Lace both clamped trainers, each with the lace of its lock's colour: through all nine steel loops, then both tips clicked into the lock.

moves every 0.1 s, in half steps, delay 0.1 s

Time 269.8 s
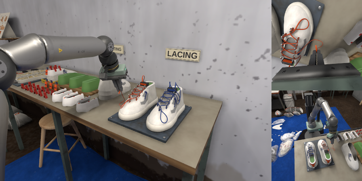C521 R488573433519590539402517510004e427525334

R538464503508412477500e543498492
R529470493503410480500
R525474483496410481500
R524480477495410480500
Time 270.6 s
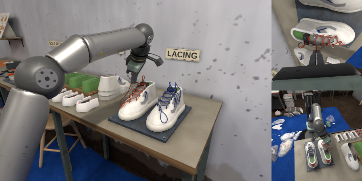C521 R503563428482589542468535412004e451531339

R514520501
R501512504
hold
hold
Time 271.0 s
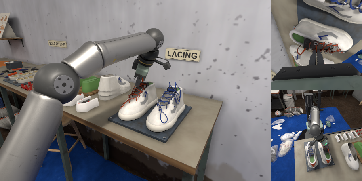C521 R506566428475588540477535409004e458535342

hold
R504500499
R506500499
R508502500
R509502498
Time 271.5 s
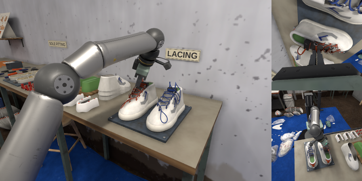C521 R507566427476588540477535409004e459535342

R513502497499506494500
R515502499497514487500
R516504502495534478500e451480496
R517506504492550473500
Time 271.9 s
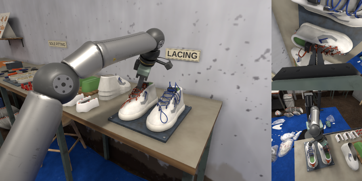C521 R509567427482590540474535410004e458535342

R510502500493544478500
R508502500495530486510
R504500499497514495509
R500500500499504498500
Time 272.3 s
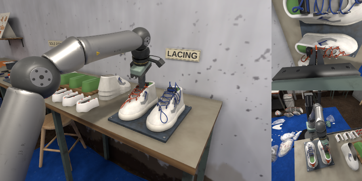C521 R512567427508592538453536420012e447531341

hold
R498498501
R498490500
R496478493501500502500
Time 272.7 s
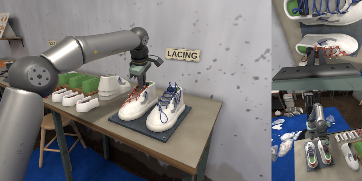C521 R512567427509593537452536420013e446531341

R506476485506500510500
R517482481509500514500
R518494486505500512500
R510500494
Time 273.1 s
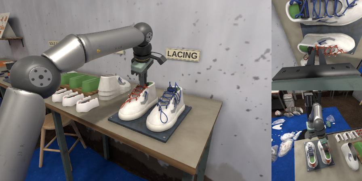C521 R514563425504592540449536422013e449531339

R507504498
hold
hold
hold
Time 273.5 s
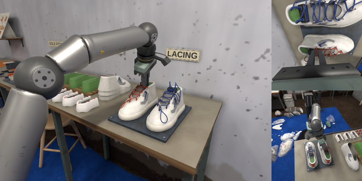C521 R515563424502591541449536422013e451531339

R509510498511494515500
R517522498520488528500
R518528500514490520500
R508528508504496507500
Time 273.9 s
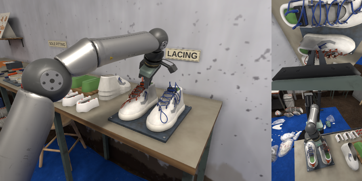C521 R518566423489587548448536422013e455532338

R502520507
R503512503500500500488
hold
hold
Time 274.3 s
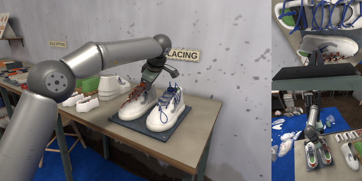C521 R518570425487586549449536422003e457533339

hold
hold
hold
R512502493
R524500479500506500500
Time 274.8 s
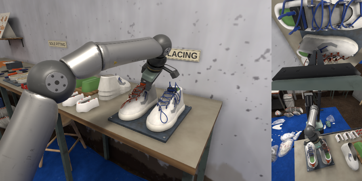C521 R519570424487586549449536422003e457533339

R526490461496534499500
R516480450494566501500
R494480457497586512500e427458460
R472488471505596524500e426464459
